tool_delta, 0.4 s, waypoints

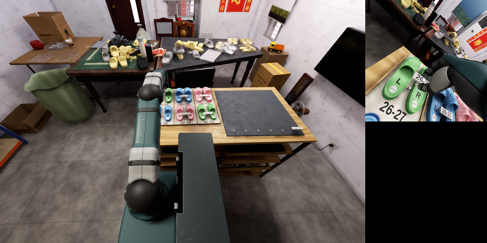R -153 644 867, 0 100 0, -3 0 100, 15, tips 15 32 124, 21 61 126, 4 62 125. Base. Head -90 50. Camera 746, 0 77 64, 100 0 0

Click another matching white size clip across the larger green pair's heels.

R501498500501500500486t502520493i499488496m500493497 B500500500
